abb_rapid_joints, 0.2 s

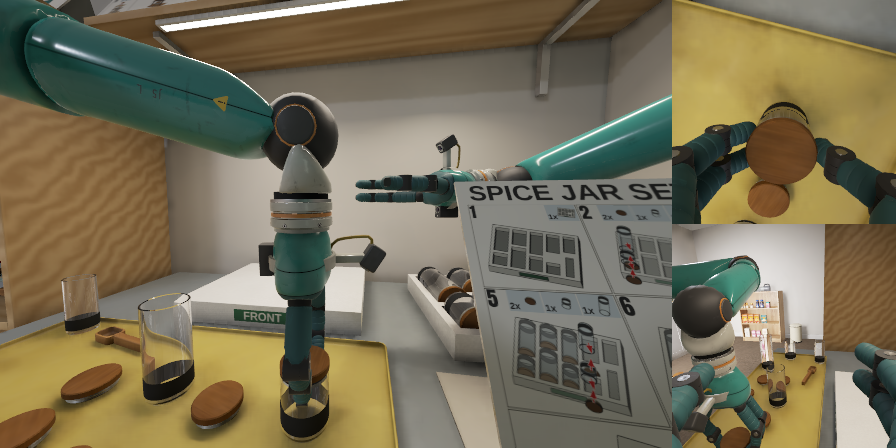R joints 103 82 -95 97 23 58 152, 515 -121 265, 0 100 0, 100 0 -1, 112, tips 0 -65 146, 12 64 147, -12 64 147. L joints 117 39 -90 109 -90 74 -91, 415 -13 69, 4 -1 -100, -99 11 -4, 41, tips 0 29 144, 12 -29 146, -12 -30 146. Torso joints 395. Base. Camera 187 -13 237, 99 -14 -8, -14 -99 0
T_ROB_R: MoveAbsJ [103.2,82.0,-94.9,96.6,22.6,57.6,152.0], vmax, fine, tool0;
T_ROB_R: g_MoveTo 111.8;
T_ROB_R: Set_thumb [0.0,-65.1,145.6];
T_ROB_R: Set_index [11.5,63.8,146.7];
T_ROB_R: Set_middle [-11.5,63.8,146.6];
T_ROB_L: MoveAbsJ [117.4,38.6,-90.0,108.9,-90.1,74.1,-91.0], vmax, fine, tool0;
T_ROB_L: g_MoveTo 41.3;
T_ROB_L: Set_thumb [0.0,28.9,144.2];
T_ROB_L: Set_index [11.5,-29.1,145.9];
T_ROB_L: Set_middle [-11.5,-29.9,145.7];
Set_torso [395.1];
Set_base [0.0,0.0,0.0];

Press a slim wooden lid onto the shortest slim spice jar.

T_ROB_R: MoveAbsJ [103.4,82.2,-94.9,96.8,22.6,57.5,152.1], vmax, fine, tool0;
T_ROB_R: g_MoveTo 112.1;
T_ROB_R: Set_thumb [0.0,-64.9,145.5];
T_ROB_R: Set_index [11.5,64.2,146.6];
T_ROB_R: Set_middle [-11.5,64.2,146.5];
T_ROB_L: MoveAbsJ [118.1,39.0,-89.3,109.2,-88.9,74.9,-91.3], vmax, fine, tool0;
T_ROB_L: g_MoveTo 25.9;
T_ROB_L: Set_thumb [0.0,-8.1,126.9];
T_ROB_L: Set_index [11.5,1.4,135.2];
T_ROB_L: Set_middle [-11.5,2.5,134.4];
Set_base [0.0,-0.1,0.0];
